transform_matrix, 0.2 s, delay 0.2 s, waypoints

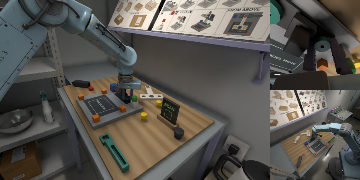R 601 -186 63, 0 0 -100, 16 -99 0, 26. Camera 43 -358 392, 87 19 -44, 24 -97 5
matrix: 0.986 0.165 0.001 0.601 0.165 -0.986 0.001 -0.186 0.001 -0.001 -1.000 0.063; gripper: 0.026

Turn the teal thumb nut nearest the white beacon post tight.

matrix: 0.853 0.522 0.000 0.596 0.522 -0.853 0.001 -0.187 0.001 -0.001 -1.000 0.064; gripper: 0.031
